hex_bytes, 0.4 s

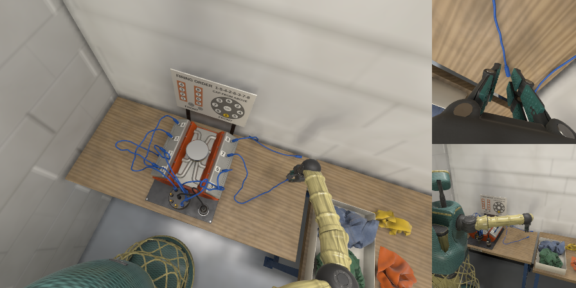R 514 1156 312, 6 100 7, -2 -7 100, 24. Base. Camera 1303, 6 91 40, 100 -6 0

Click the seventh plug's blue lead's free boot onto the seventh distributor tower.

77D8228C884C89E35DC90800800800
